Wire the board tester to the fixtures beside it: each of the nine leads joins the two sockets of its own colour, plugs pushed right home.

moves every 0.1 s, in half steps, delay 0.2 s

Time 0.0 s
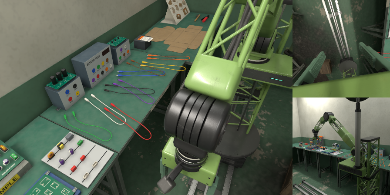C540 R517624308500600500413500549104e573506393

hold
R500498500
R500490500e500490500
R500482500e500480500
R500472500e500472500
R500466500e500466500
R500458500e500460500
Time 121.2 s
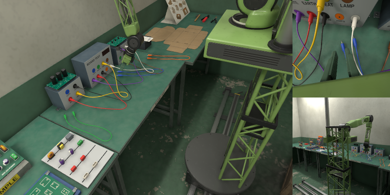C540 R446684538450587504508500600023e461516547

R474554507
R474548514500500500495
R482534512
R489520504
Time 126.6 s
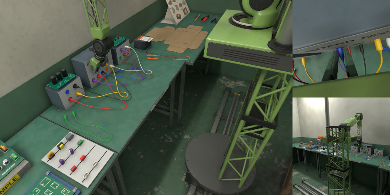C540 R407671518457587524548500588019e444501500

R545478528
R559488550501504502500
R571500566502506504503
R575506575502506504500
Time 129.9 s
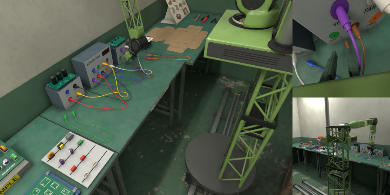C540 R450692582449577539561500579025e471529565

R503502510
hold
hold
hold
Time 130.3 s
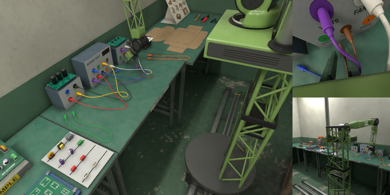C540 R451693585450577539561500579025e473530568

hold
hold
R492510507
R485518510500500500495
R487518509
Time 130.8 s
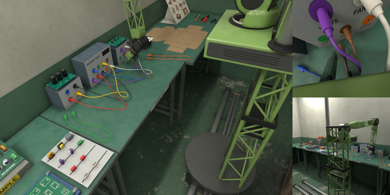C540 R451693585450577539561500579025e473530568

R492512507
R496506505
hold
hold
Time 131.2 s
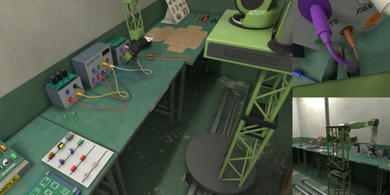C540 R448696587450577539561500579020e473533568

R500500500500500500481
R500502500
hold
hold
hold
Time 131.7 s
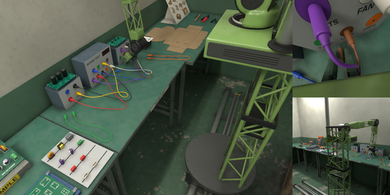C540 R448697587450577540561499579020e473533568

hold
hold
hold
hold
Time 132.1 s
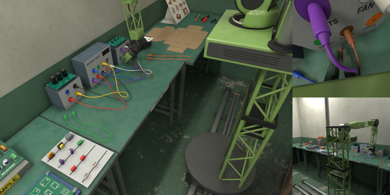C540 R448697587450577540561499579012e473533568

hold
R505490493
R508480482
R506466460
R503454443
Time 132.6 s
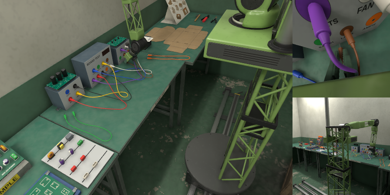C540 R449695585450577539561500579012e473531567

R507444439
R518442445
R528440455
R531440460
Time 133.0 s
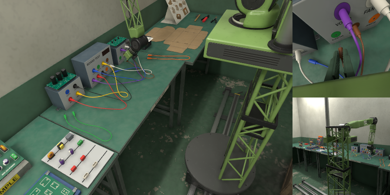C540 R450685574450577540561499579012e468521559

R512452464500498500500
R484472463500494500500
R452486454500490500500
R432490444500488500500
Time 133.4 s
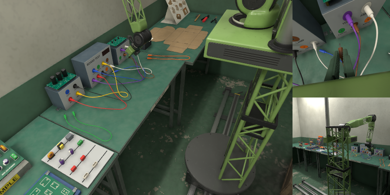C540 R454674566449577539560500580012e467512554

R420494441500486500500
R417496445500486500500
R430494456500488500500
R445494466500492500500
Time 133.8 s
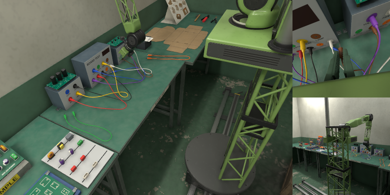C540 R439672554446577534553499585012e458509539

R466498480
R484500491500498500500
hold
R499498498
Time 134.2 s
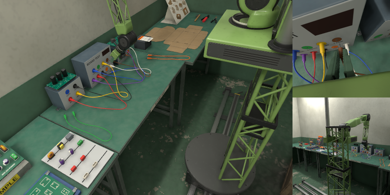C540 R429671548444577532548499587012e455508533

hold
R500500500
hold
hold
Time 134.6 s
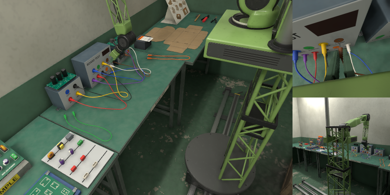C540 R429671547444577531548499588012e455508532

hold
hold
R500502500
hold
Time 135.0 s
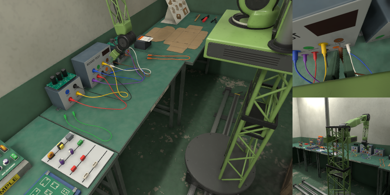C540 R429671547444577531548499588012e455508532

hold
hold
R495498503
R489496506498500501500
R488496507
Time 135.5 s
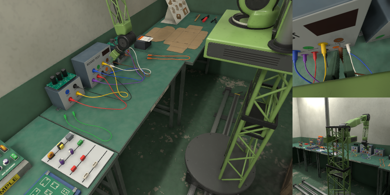C540 R428671548444577531548499588012e455508533

R486498508
R484500509
R481500511
R481500511
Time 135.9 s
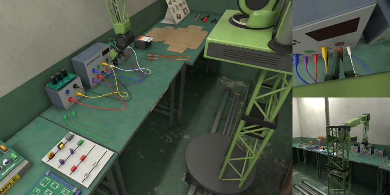C540 R426671549444577531548500588012e455507533

R481500511
hold
hold
hold
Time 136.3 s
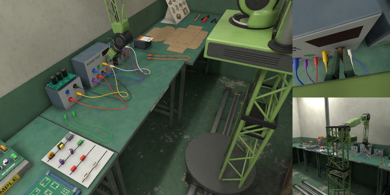C540 R424671550445578530548500588012e455507533

hold
hold
hold
hold
